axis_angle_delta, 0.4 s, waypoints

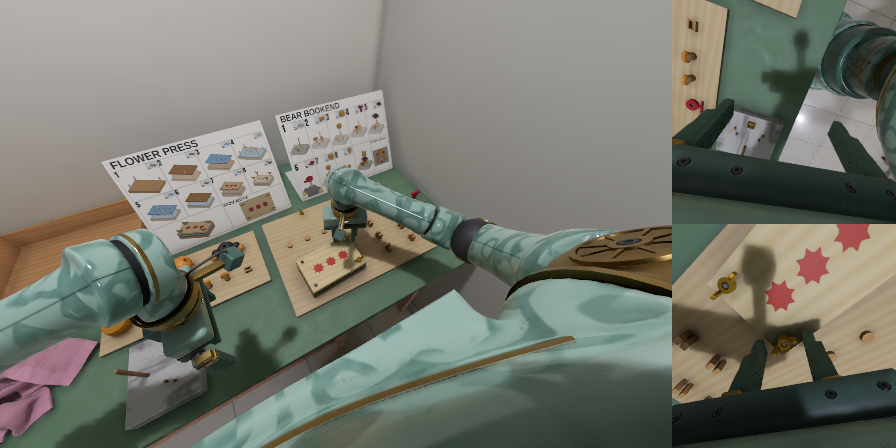R 431 -229 892, 0 -1 -100, 41 91 -1, 42. L 286 102 1032, 0 0 -100, -100 -10 0, 110. Base. Camera 109 -35 1441, 54 -28 -79, -46 -89 0

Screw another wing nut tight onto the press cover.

right position: 0.0 0.0 0.1; rotation: 0.00 0.01 1.00 51.6
left position: 0.0 0.0 0.0
base: 0.0 0.0 0.0
